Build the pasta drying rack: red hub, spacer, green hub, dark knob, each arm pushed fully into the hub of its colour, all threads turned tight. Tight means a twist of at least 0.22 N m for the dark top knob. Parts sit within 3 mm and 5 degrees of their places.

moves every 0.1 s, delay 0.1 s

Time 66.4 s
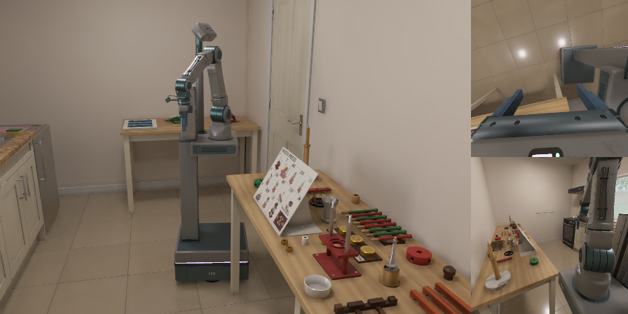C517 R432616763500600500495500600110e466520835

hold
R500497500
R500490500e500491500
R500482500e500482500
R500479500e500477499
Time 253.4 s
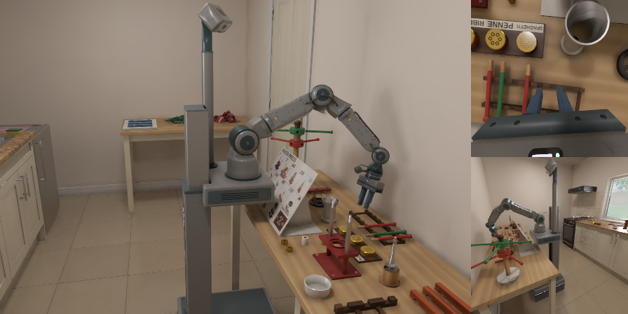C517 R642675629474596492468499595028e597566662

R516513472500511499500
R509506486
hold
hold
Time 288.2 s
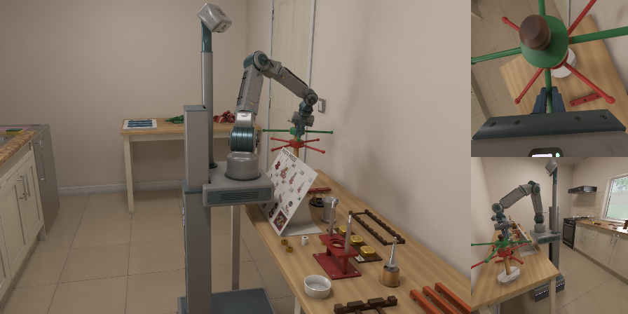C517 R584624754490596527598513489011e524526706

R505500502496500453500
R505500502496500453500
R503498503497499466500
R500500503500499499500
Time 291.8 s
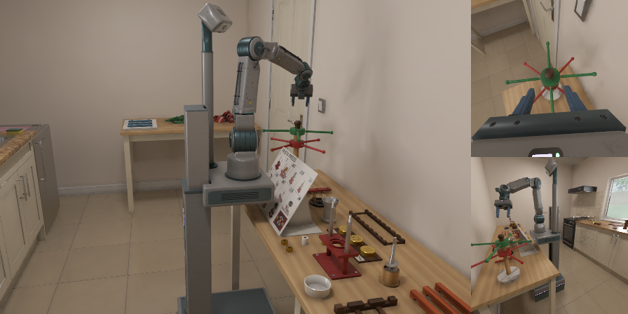C517 R585581754506579561599500490060e516509665

hold
hold
hold
hold
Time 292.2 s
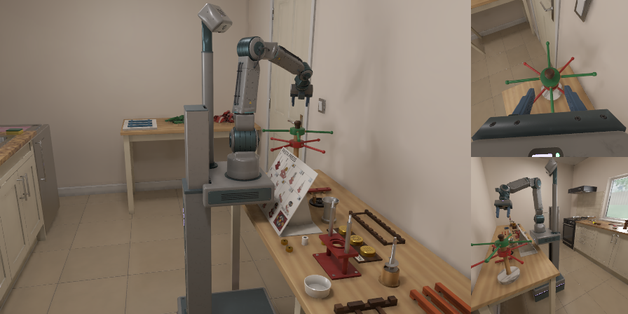C517 R585581754506579561599500490060e516509665

hold
hold
hold
hold
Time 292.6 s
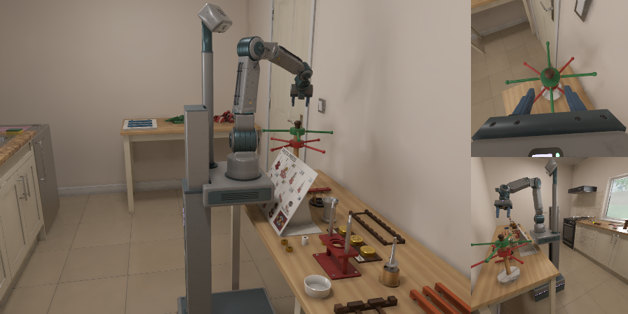C517 R585581754506579561599500490060e516509665

done
